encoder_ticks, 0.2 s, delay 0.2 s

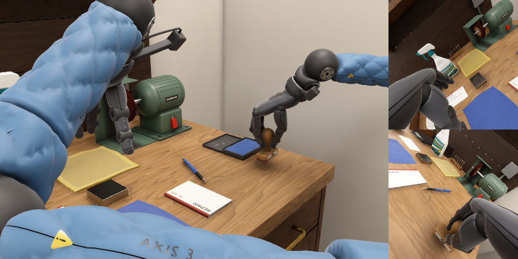R joints 96 63 -77 117 -110 68 -143, 558 -251 65, 0 0 -100, 94 34 0, 6, tips 17 34 123, 24 56 125, 6 57 125, -13 50 121. L joints 107 38 -67 102 67 -98 57, 596 177 202, 0 0 -100, -100 0 0, 96, tips 17 13 122, 29 -106 123, 6 -107 125, -18 -107 121. Torso joints 242. Camera 108 479 424, 65 -68 -36, -73 -69 -2
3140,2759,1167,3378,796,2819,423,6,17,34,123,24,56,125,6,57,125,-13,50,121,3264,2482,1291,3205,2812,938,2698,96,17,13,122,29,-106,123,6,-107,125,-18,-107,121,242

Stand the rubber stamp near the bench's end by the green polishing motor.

3102,2864,1168,3432,806,2774,382,0,19,47,119,23,47,122,6,53,123,-13,50,121,3264,2482,1290,3204,2811,938,2697,96,17,13,122,29,-106,123,6,-107,125,-18,-107,121,242
